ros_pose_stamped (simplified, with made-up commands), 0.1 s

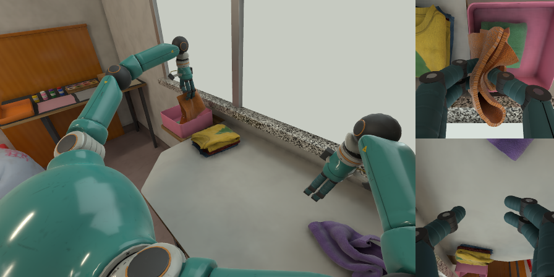R 581 -263 134, 7 33 -94, -99 -9 -10, 49, tips 0 -33 145, 12 32 146, -12 33 146. L 626 423 201, 1 0 -100, 7 100 0, 5, tips 0 11 144, 12 -10 146, -12 -13 145. Base. Camera 105 -405 598, 50 66 -56, 77 -64 -8
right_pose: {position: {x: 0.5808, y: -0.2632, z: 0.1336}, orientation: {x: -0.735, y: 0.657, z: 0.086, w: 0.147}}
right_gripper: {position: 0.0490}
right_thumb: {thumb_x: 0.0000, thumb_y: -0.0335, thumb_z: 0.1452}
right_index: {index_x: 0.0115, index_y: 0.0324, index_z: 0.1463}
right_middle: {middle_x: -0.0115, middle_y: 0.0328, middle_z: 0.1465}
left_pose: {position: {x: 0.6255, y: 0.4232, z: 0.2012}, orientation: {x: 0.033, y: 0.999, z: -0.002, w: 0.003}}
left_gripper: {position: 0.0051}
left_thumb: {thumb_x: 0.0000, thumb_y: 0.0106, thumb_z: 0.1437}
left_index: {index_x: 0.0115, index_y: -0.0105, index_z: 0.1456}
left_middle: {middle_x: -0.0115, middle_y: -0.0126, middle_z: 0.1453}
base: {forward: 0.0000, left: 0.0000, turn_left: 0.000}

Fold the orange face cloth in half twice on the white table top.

right_pose: {position: {x: 0.5807, y: -0.2631, z: 0.1336}, orientation: {x: -0.735, y: 0.657, z: 0.086, w: 0.147}}
right_gripper: {position: 0.0492}
right_index: {index_x: 0.0115, index_y: 0.0325, index_z: 0.1463}
right_middle: {middle_x: -0.0115, middle_y: 0.0327, middle_z: 0.1465}
left_pose: {position: {x: 0.6251, y: 0.4245, z: 0.1892}, orientation: {x: 0.015, y: 1.000, z: -0.002, w: 0.003}}
left_gripper: {position: 0.0005}
left_thumb: {thumb_x: 0.0000, thumb_y: 0.0020, thumb_z: 0.1398}
left_index: {index_x: 0.0115, index_y: -0.0035, index_z: 0.1430}
left_middle: {middle_x: -0.0115, middle_y: -0.0065, middle_z: 0.1431}
base: {forward: 0.0000, left: -0.0001, turn_left: 0.000}
